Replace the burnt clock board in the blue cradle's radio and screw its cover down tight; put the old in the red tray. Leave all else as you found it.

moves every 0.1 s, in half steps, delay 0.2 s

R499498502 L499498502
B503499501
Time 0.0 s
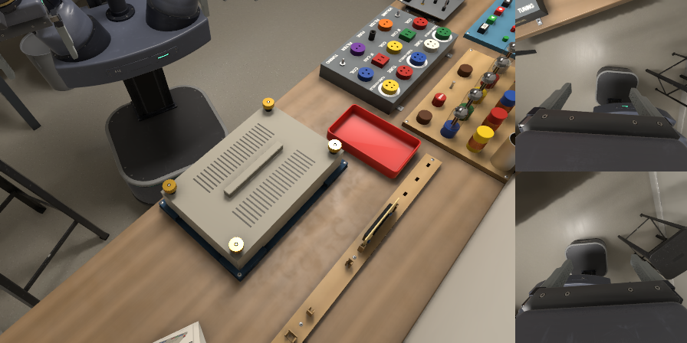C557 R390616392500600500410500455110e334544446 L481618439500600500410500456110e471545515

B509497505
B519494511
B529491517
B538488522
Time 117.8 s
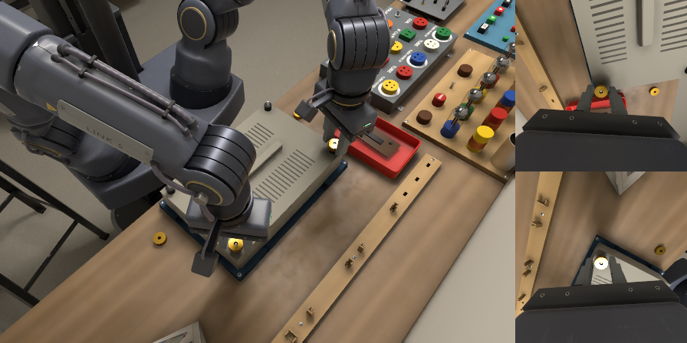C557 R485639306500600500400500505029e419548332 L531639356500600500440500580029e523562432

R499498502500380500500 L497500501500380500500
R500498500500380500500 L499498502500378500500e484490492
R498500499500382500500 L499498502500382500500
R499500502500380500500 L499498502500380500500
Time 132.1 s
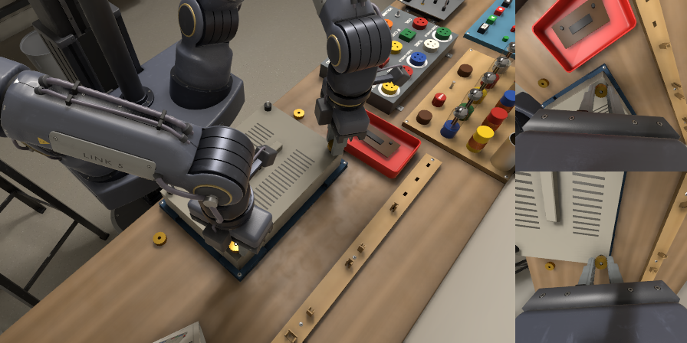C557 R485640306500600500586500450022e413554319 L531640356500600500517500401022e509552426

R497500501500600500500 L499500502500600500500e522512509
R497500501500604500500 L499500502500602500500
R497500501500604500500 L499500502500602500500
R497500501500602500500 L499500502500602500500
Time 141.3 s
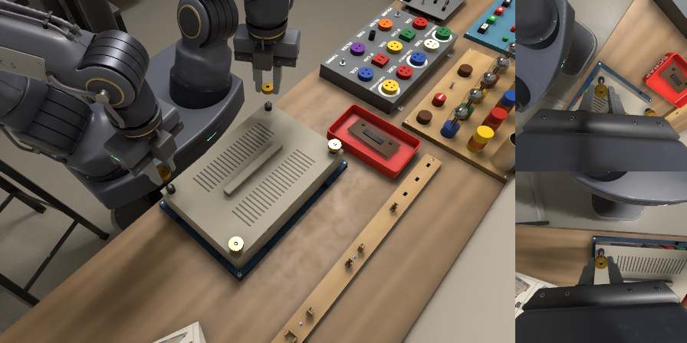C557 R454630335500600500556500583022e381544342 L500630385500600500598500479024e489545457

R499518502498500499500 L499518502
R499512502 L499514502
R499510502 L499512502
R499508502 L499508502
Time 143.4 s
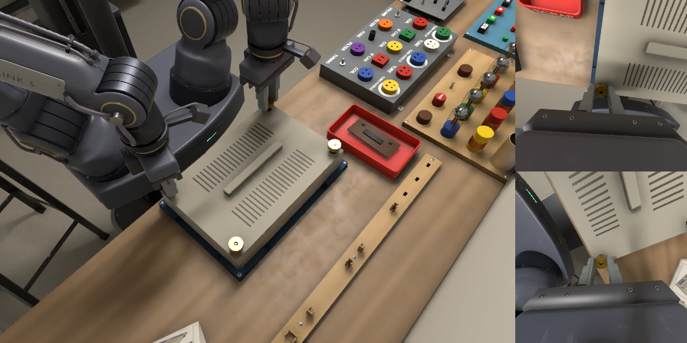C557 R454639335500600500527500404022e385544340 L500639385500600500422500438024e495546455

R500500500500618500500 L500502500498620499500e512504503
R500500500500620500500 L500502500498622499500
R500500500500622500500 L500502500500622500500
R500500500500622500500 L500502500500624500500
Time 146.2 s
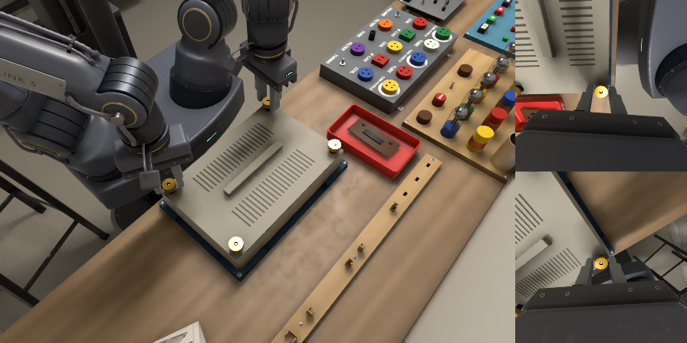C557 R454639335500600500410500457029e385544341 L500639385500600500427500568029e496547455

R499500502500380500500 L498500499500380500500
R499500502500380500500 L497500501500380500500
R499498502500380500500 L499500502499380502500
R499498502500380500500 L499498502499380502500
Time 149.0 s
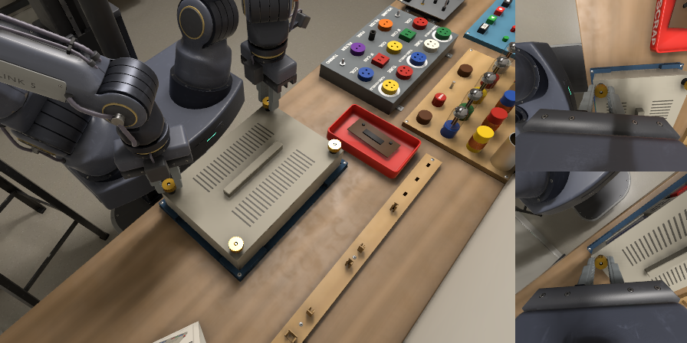C557 R454639335500600500598500518023e385544340 L500639385500600500553500415023e494545455

R497498501500620500500 L499498502501622498500
R497498501500618500500 L499498502500620500500
R497498501499618502500 L499498502500618500500
R497498501499620502500 L499498502500618500500
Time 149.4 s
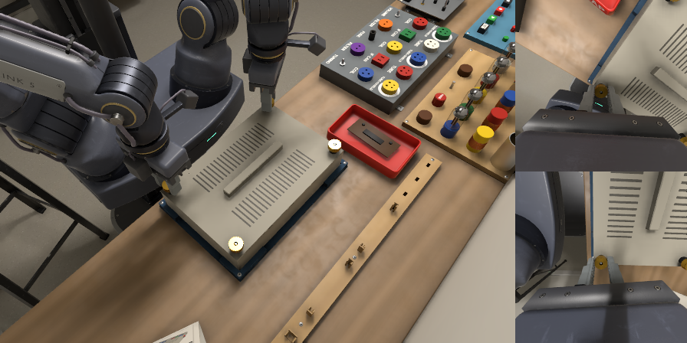C557 R454639335500600500574500433023e385544340 L500639385500600500465500406023e494546455

R497498501500620500500 L499498502498618499500
R497498501500620500500 L499498502498620499500e507504504
R497498501500622500500 L499498502500622500500
R497498501500622500500 L499498502501622498500
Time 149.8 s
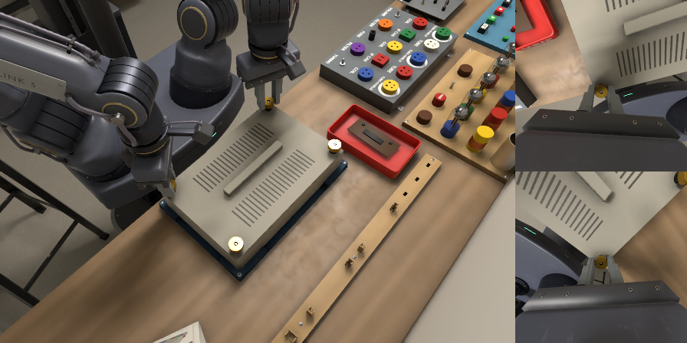C557 R454639335500600500495500400023e385544340 L500639385500600500406500467023e495546455

R497498501500618500500 L499498502499618497500
R497498501500618500500 L499498502498618499500
R497498501500620500500 L499498502498620499500
R497498501500620500500 L499498502498620499500
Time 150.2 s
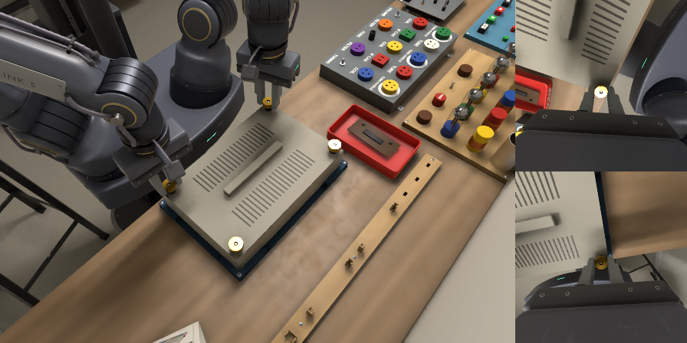C557 R454639335500600500412500452023e385544340 L500639385500600500422500563022e497547455

R497498501499622502500 L499498502499622497500e514506504
R497498501499620502500 L499498502499620497500
R497498501500620500500 L499500502500620500500
R497500501498620499500 L499500502500620500500
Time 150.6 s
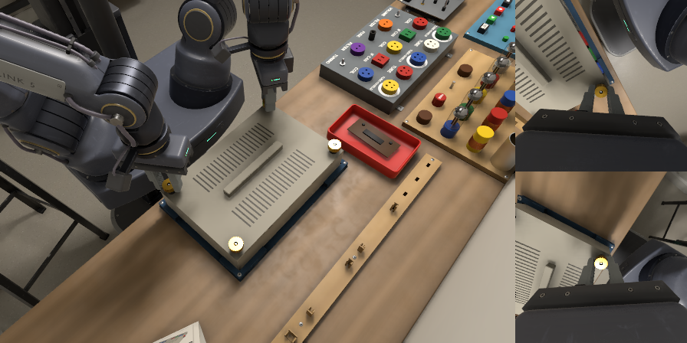C557 R454639335500600500408500538023e386544341 L500639385500600500501500600022e500548456

R497500501497612501510 L499500502500612500510
R499498502500572500506 L499498502500572500507
R499498502500526500500
hold
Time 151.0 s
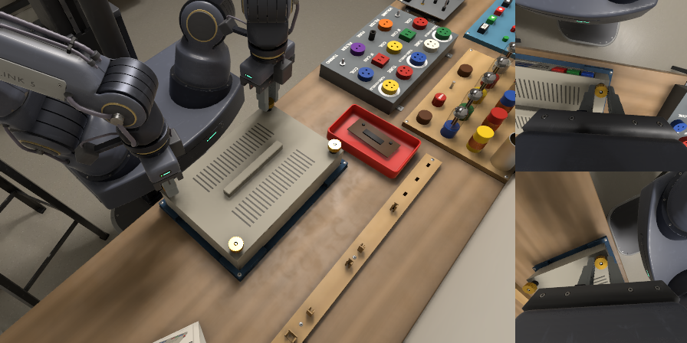C557 R454639335500600500459500591023e386544341 L500640385500600500569500572022e503549456

hold
hold
R498500499500492500500 L497500501500492500500
R498500499500450500500 L497500501500450500500
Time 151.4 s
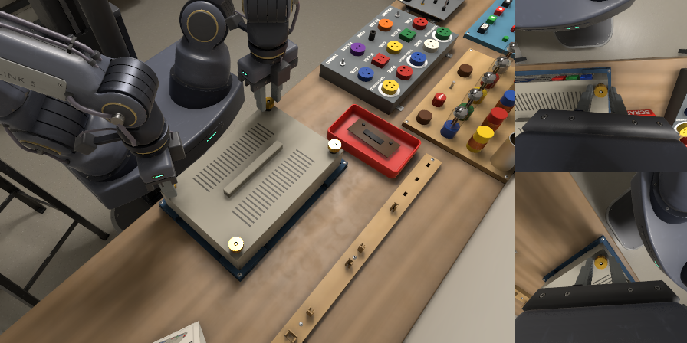C557 R454639335500600500470500595029e386544341 L500639385500600500577500564029e503550456

R499500502500406500500 L499500502500406500500
R499498502500384500500 L499498502500386500500
R499498502500382500500 L499498502500382500500
R499498502500380500500 L497498501500380500500
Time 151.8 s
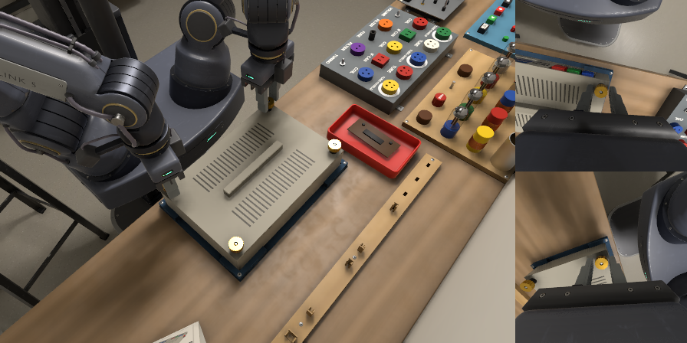C557 R454640335500600500438500578029e386544341 L500640385500600500549500587029e501549456

R497500501500380500500 L499498502500380500500
R497500501500380500500 L499500502500380500500
R499498502500382500500 L497500501500382500500
R499498502502378501500 L498498499500378500500
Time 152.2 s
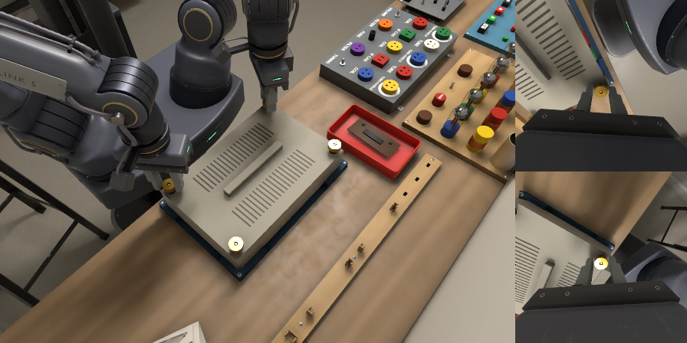C557 R454639335500600499400500501029e385544340 L500639385500600500463500593029e497547456

R499498502502378501500 L500498500500378500500
R499500502500378500500 L499500502500378500500
R499500502500380500500 L499500502500380500500
R499498502500382500500 L499498502500382500500
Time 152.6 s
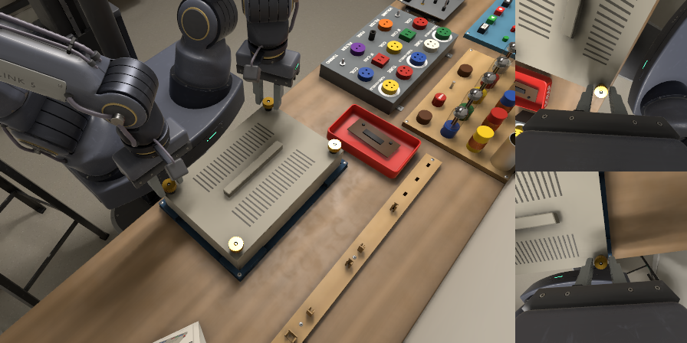C557 R454639335500600500437500423029e385544340 L500639385500600499405500530029e496546455

R500498500500382500500 L499498502500382500500
R498500499500380500500 L497498501500380500500
R497500501500378500500 L497500501499378502500
R499498502500378500500 L499500502499378502500
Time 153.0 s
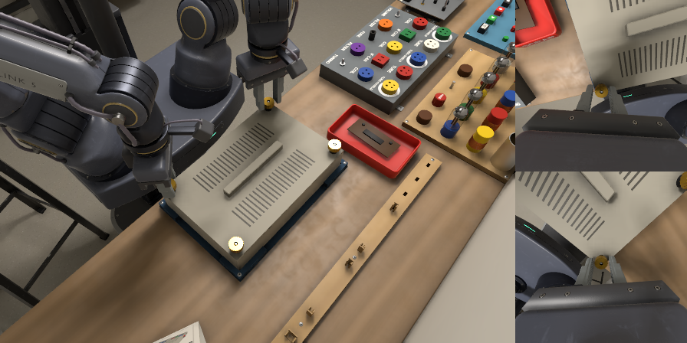C557 R454639335500600500531500405029e386544340 L500639385500600500424500435029e494546455

R499498502500380500500 L499498502500380500500
R499500502500380500500 L499498502500380500500
R497500501500382500500 L499500502500382500500
R497498501500380500500 L499500502500380500500e504502500
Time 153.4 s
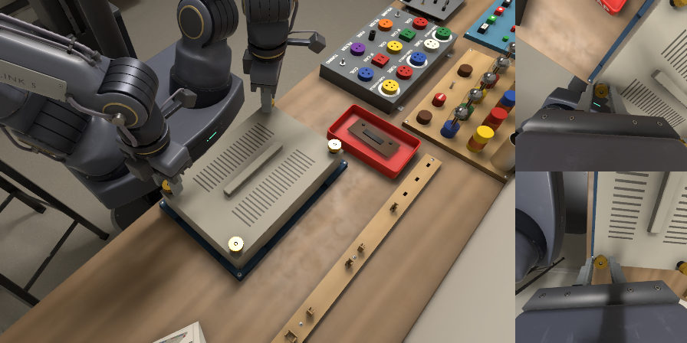C557 R454639335500600500590500456029e385544340 L500639385500600500493500400029e493545454

R499498502500380500500 L499498502500380500500
R499498502500380500500 L499498502500380500500
R499500502500388500490 L498498499500390500490
R499500502500428500500 L498500499500428500500
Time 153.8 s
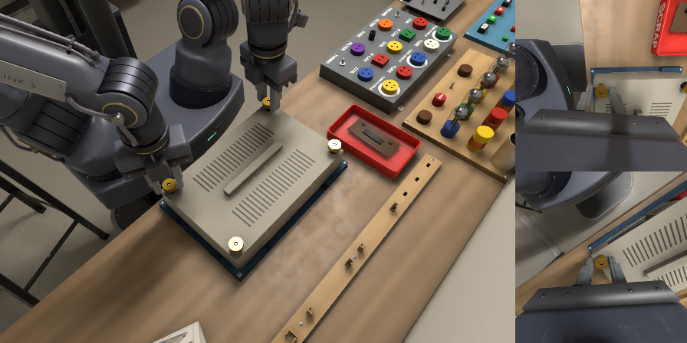C557 R454639335500600500586500552029e385544339 L500639385500600500580500440029e493545454

L499500502
hold
hold
L499500502500500500494
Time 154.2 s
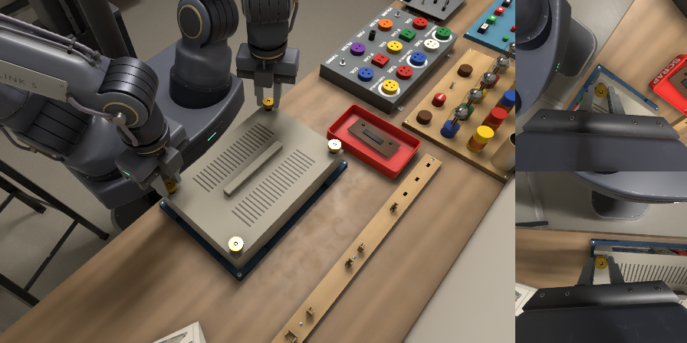C557 R454639335500600499556501583024e385544339 L500639385500600500598500479023e493545454

R497498501500500500493
R497498501500500500504
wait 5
R499498502500550500500 L499500502500550500500
R499498502500600500500 L499500502500600500500
R497498501500618500500 L499500502500618500500
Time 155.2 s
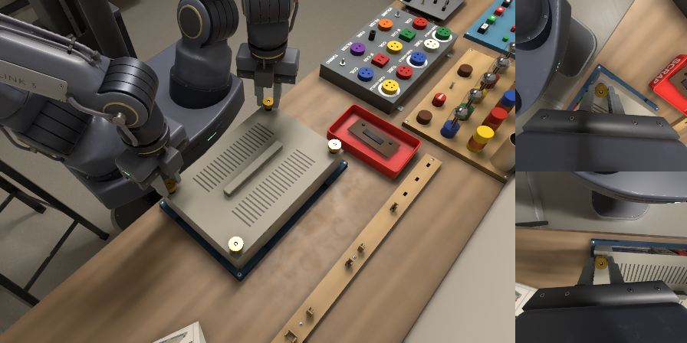C557 R454639335500600499556501583024e385544339 L500639385500600500598500479023e493545454

R497498501500618500500 L499500502500618500500
R497498501500620500500 L499500502500620500500
R497498501498620499500 L499500502500620500500
R497498501498622499500 L499500502498622499500
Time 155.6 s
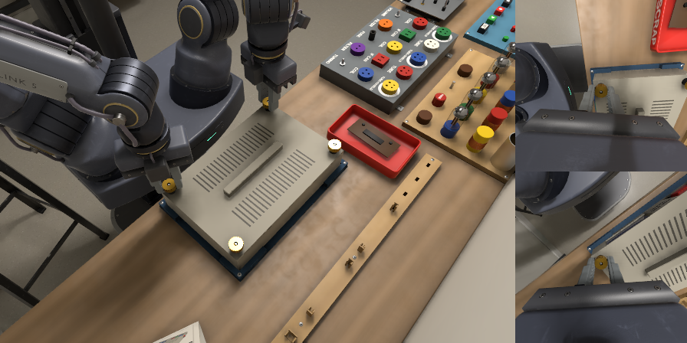C557 R454640335500600500599500517024e385544339 L500639385500600500553500415023e494545454

R497498501500622500500 L499500502498622499500
R497498501500620500500 L499500502500620500500
R497498501500618500500 L499500502500618500500
R497498501500620500500 L499500502500620500500
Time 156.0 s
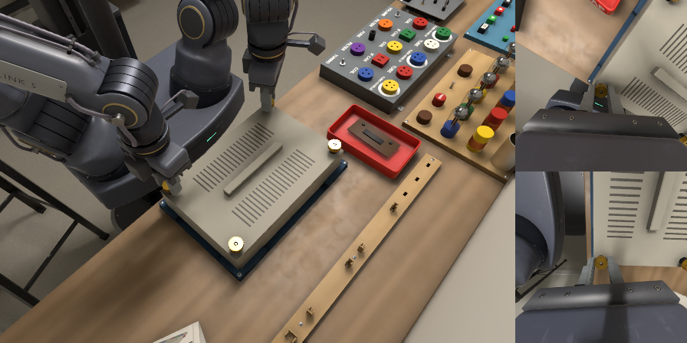C557 R454640335500600500566500425024e385544340 L500640385500600499456499410023e494546454

R497498501500622500500 L499500502500622500500
R497498501499618502500 L499500502501620498500e511504502
R497498501499618502500 L499500502498618499500
R497498501500620500500 L499500502498620499500
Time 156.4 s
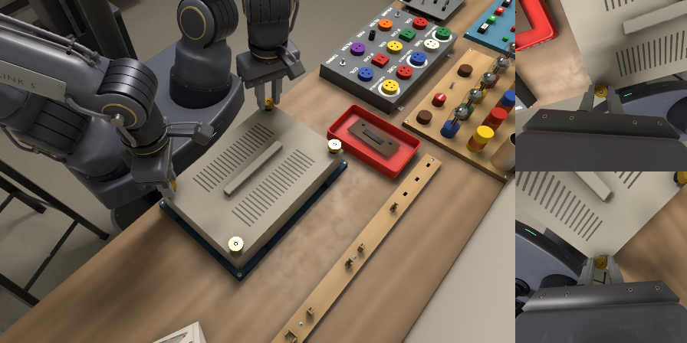C557 R454640335500600500483500401024e385544340 L500640385500600500402500479023e495546455

R497498501498622499500 L499500502498622499500
R497498501500622500500 L499500502501620498500
R497498501500622500500 L499500502499620497500
R497498501500618500500 L499500502498620499500e512506503
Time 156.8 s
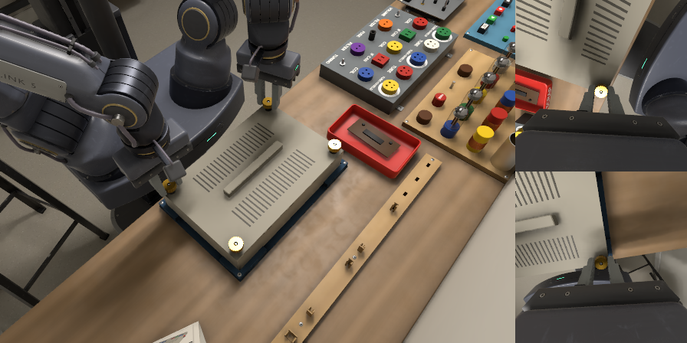C557 R454640335500600500419500442024e385544340 L500640385499600500416500554022e496546455

R497498501499620502500 L499500502500622500500
R497498501499622502500 L499500502500622500500
R497498501500620500500 L499500502498620499500
R497498501500618500500 L499500502498618499500
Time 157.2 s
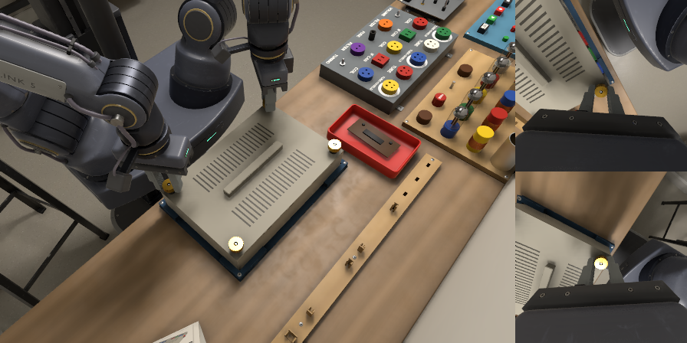C557 R454640335500600500408500539024e386544340 L500640385500600500501500600022e499548456

R497498501499612502510 L499500502500612500510
R497498501499572502505 L499500502500572500507
R497498501500526500500
L499500502500504500500
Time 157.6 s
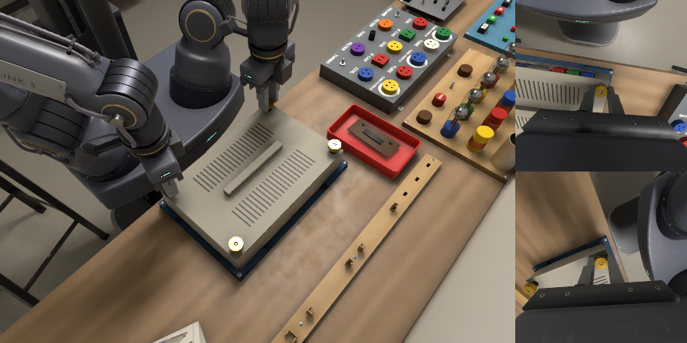C557 R454640335500600500466500594024e386544341 L500640385500600500574500567022e501549456

hold
hold
R500500500498490499500 L497498501498490499500
R500500500500450500500 L497498501498450499500
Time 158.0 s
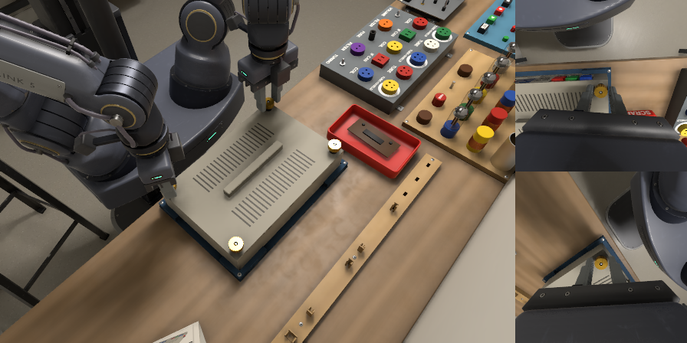C557 R454640335500600500471500596029e385544341 L500640385500600500577500563029e502549456

R499500502500406500500 L499498502500406500500
R499498502500382500500 L499498502502384501500
R499498502500380500500 L499498502500380500500
R499498502500378500500 L499500502500378500500
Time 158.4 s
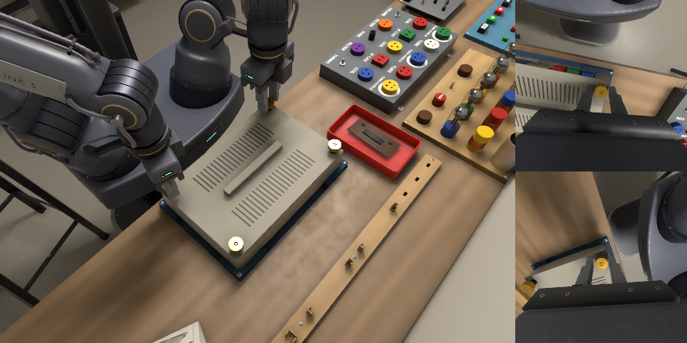C557 R454640335500600500439500579029e386544340 L500640385500600500550500587029e499548456

R499500502500380500500 L497500501500380500500
R499500502500380500500 L497498501500380500500
R499500502500380500500 L499498502500380500500
R497498501500382500500 L499500502500382500500
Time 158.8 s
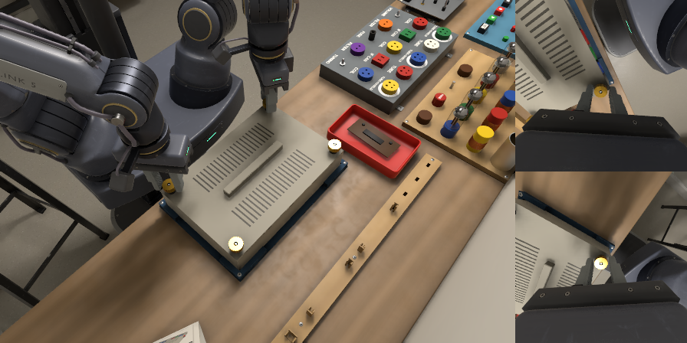C557 R454640335500600500401500489029e386544340 L500640385500600500453500588029e496546455

R497498501500380500500 L500500500500380500500
R499498502500380500500 L499498502500380500500
R499500502500380500500 L497498501500380500500
R499500502500380500500 L497500501500380500500
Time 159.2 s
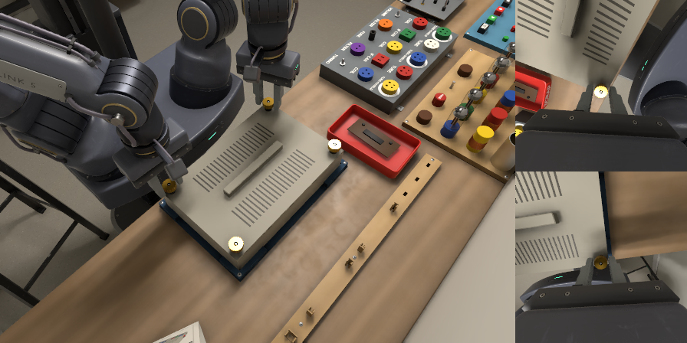C557 R454640335500600500437500423029e385544340 L500640385500600500405500530029e495546455

R499500502500380500500 L499500502499380502500
R500498500500380500500 L499498502499380502500
R500498500500380500500 L499498502500380500500
R499498502500378500500 L500500500500378500500
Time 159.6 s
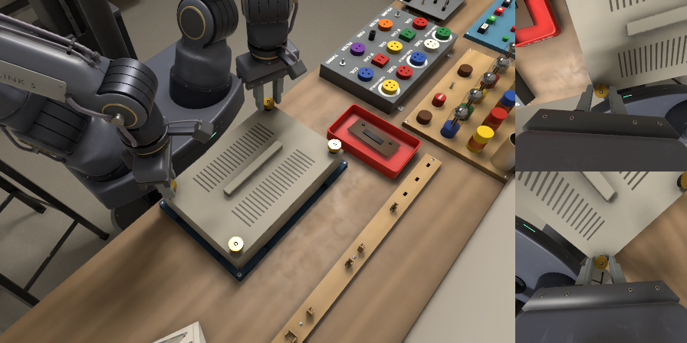C557 R454640335500600500521500402029e385544340 L500640385500600500417500444029e494546455

R497500501500388500471 L499500502500388500471
R497500501500430500500 L497498501500432500500
L497498501500476500500
hold
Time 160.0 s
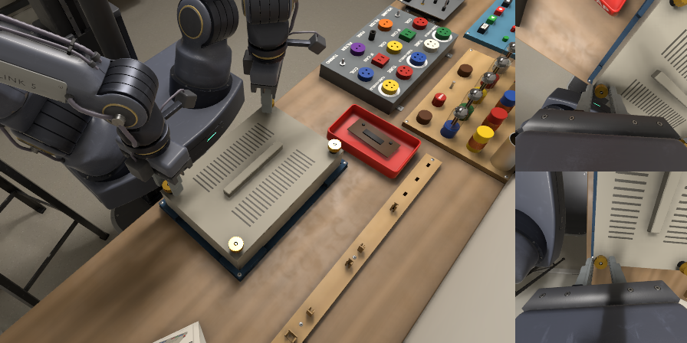C557 R454640335500600500589500454029e385544339 L500640385500600500491500400029e493545454

hold
hold
R499498502500506500500 L499500502500508500500
R499498502500542500500 L499500502500544500500
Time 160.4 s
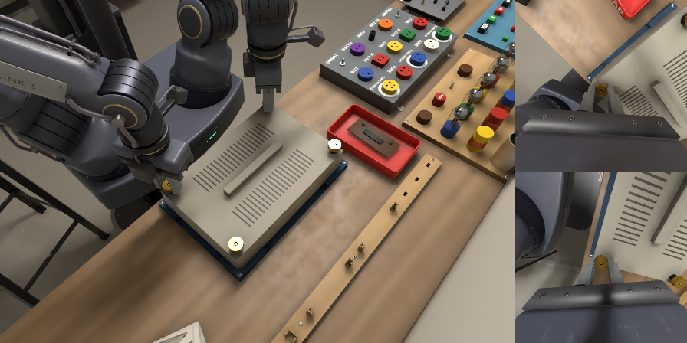C557 R454640335500600500593500464023e385544339 L500640385500600500501500400022e493545454

R499498502500582500500 L499500502500582500500e510504504
R499498502498600499500 L499500502500598500500
R499498502498602499500 L499500502500602500500
R499498502500602500500 L499500502500602500500
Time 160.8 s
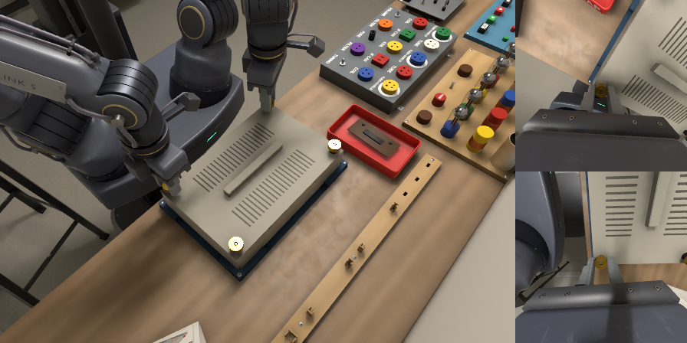C557 R454640335500600500571500429023e385544339 L500640385500600500461500408022e494546454

R499498502500604500500 L499500502500604500500
R500498500500604500500 L499500502500604500500
R500498500500604500500 L499500502500604500500
R500498500500602500500 L499500502500602500500
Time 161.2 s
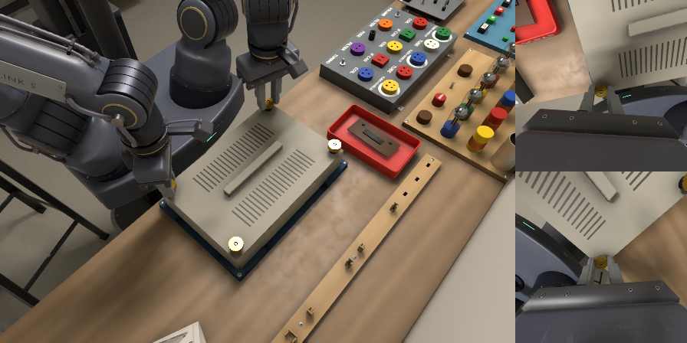C557 R454640335500600500502500400023e385544340 L500640385500600500408500461022e495546455

R500498500500604500500 L499500502500604500500
R500498500498604499500 L499500502500604500500
R500498500498602499500 L499500502500602500500
R498498499500602500500 L499500502500602500500
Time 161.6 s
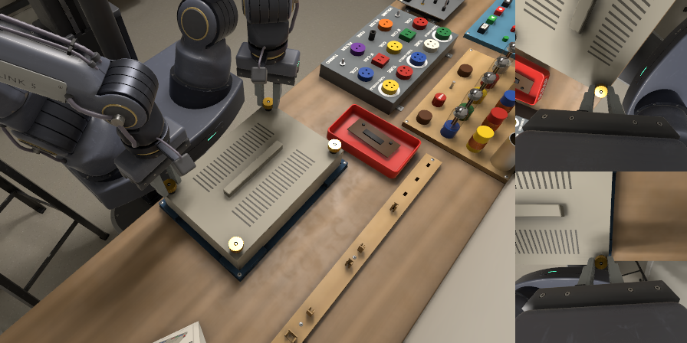C557 R454640335500600500431500427023e385544340 L500640385500600500407500536022e496546455

R498498499500596500500 L499500502498596499500e510504504
R498498499499560502500 L499500502498560499500
R498498499499524502500
hold
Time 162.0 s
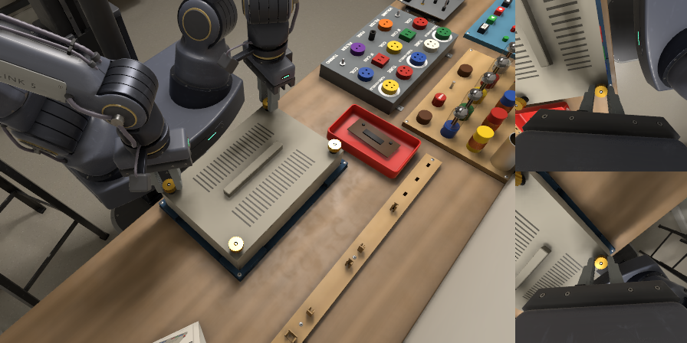C557 R454640335500600500401500489023e385544340 L500640385500600500453500588022e497547455

L499500502500500500500
hold
hold
R498498499500536500500 L499500502500548500500
R498498499500566500500 L499500502500590500500
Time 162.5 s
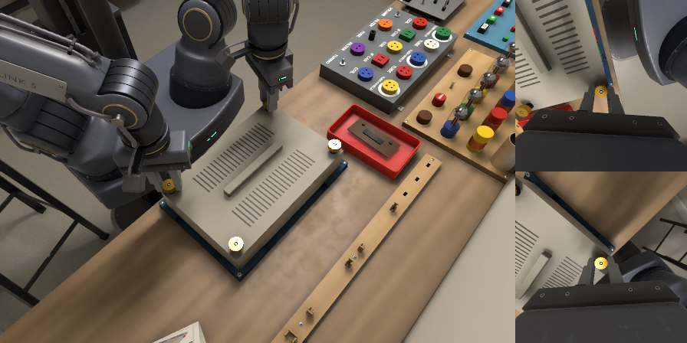C557 R454640335500600500400500493023e386544340 L500640385500600500457500590022e498547455

R498498499499550502500 L499500502500568500500
R498498499499520502500 L499500502500526500500
hold
hold
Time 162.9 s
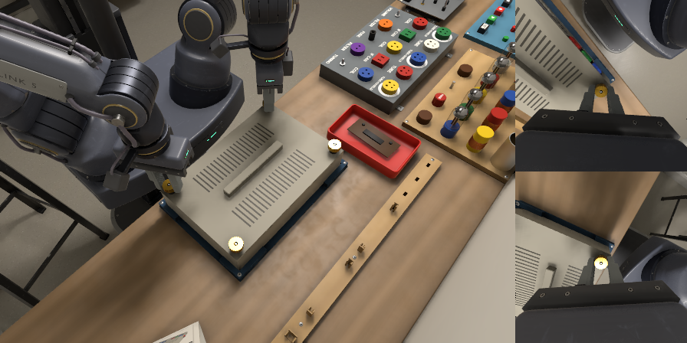C557 R454640335500600500403500523023e386544340 L500640385500600500498500600022e499547455

L499500502500520500500
L499500502500534500500
L499500502500526500500
hold
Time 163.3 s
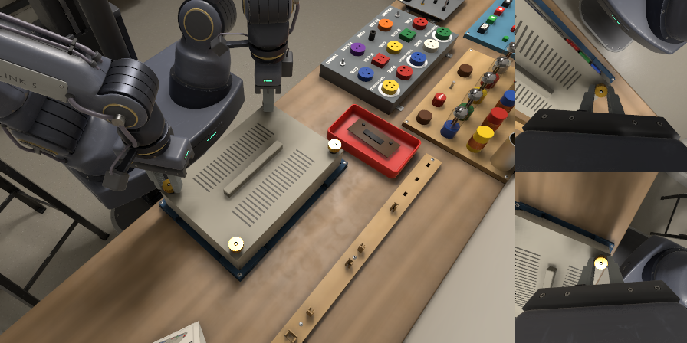C557 R454640335500600500403500524023e386544340 L500640385500600500507500600022e499547455

hold
R498498499500502500511 L499500502500504500512
hold
hold
hold
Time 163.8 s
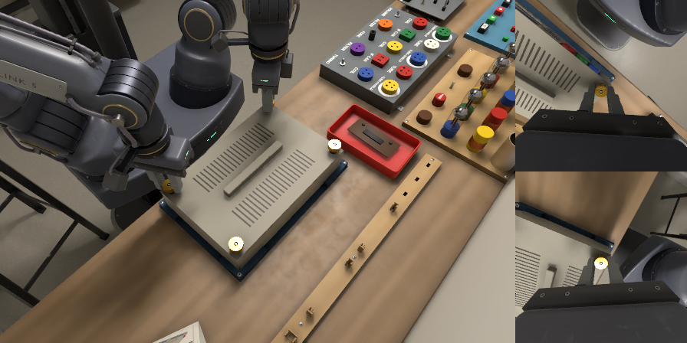C557 R454640335500600500403500524024e386544340 L500640385500600500514500599022e499548455

hold
L497498501
R499498502 L497496501
R499484502 L497484501
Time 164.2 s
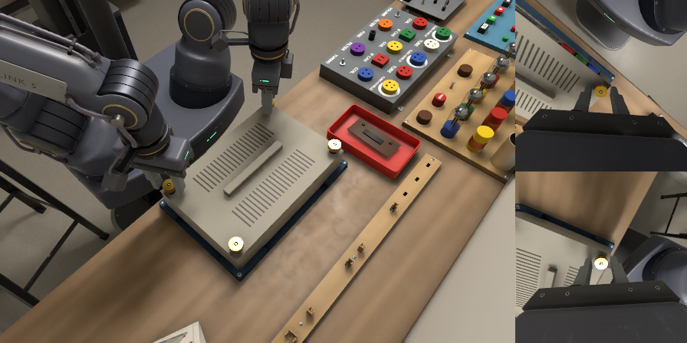C557 R454640335500600500403500525034e386544340 L500640385500600500515500599034e499548455

R499468502498498499500 L499468502498492499500
R496456502498488499500 L499456502498454499500
R494448501500476500526 L498448503500416500526
R493440500502472501500 L500438504502398501500
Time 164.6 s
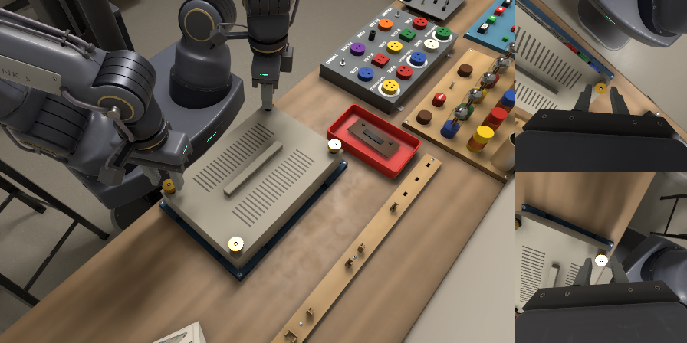C557 R454635335500600500403500523034e384544341 L500635385500600499508501600034e496547457

R491430499500472500500 L500430507502394501500
R489426498500470500500 L500428512500392500500
R487430499500470500500 L500430514500392500500
R485442498500472500500 L500440514500394500500
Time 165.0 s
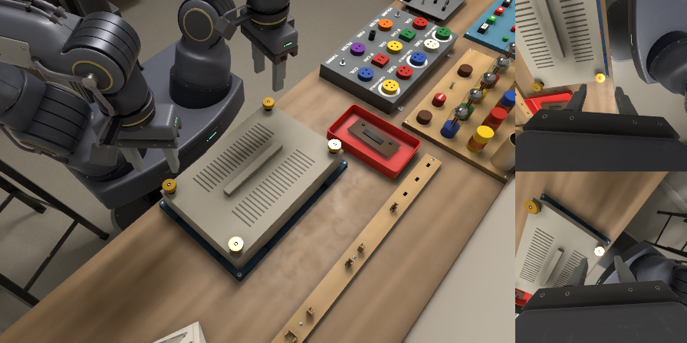C557 R453621335500600500400500502057e378545343 L500621386500600500436500577059e486544460

R488450497499470502500 L501450513500392500500e457496504
R491466499499470502500 L501466510500392500500e465496499
R496480500500474500500 L501480506502400501500e477498495
R498492499500484500500 L501492503502440501500e489498495
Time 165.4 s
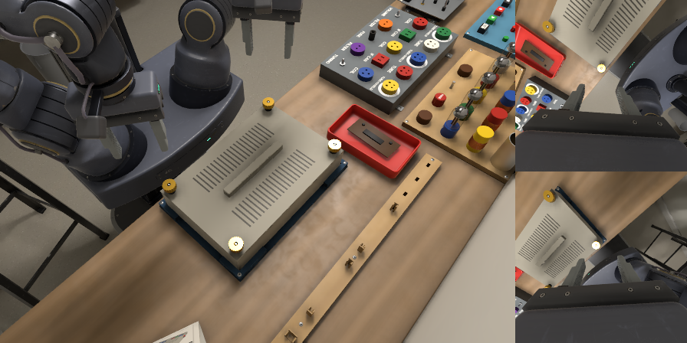C557 R450609334500600500402500480060e373546345 L501609389500600499400500507060e476543463

L499498502500478500500e496500500
R499500502
hold
hold
